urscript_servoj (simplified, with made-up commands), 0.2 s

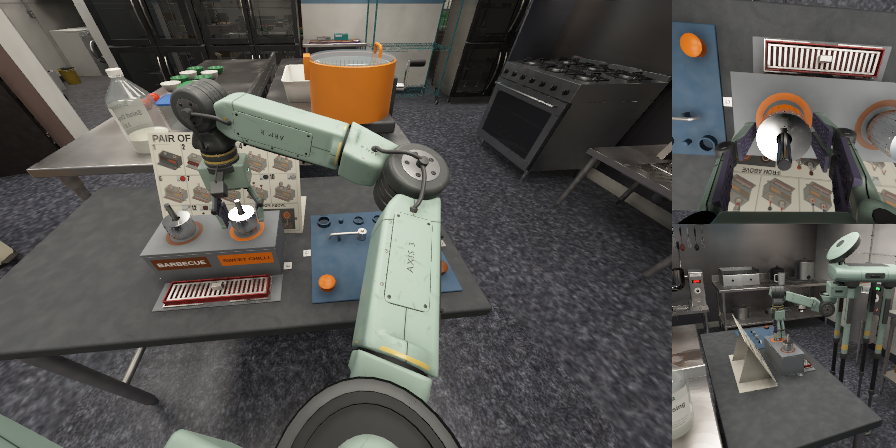R joints 4 105 -75 97 -73 102 -110, 566 363 962, 0 0 -100, -44 90 0, 69. Torso joints 601. Base. Camera 235 25 1335, 69 22 -69, 30 -95 0
servoj([0.0675, 1.8345, -1.3174, 1.6861, -1.2700, 1.7801, -1.9164])
rq_move(108)
set_torso([0.601])
set_base([0.000, 0.000, 0.0000])

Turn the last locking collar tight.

servoj([0.0624, 1.8164, -1.3037, 1.6857, -1.2852, 1.7968, -2.3847])
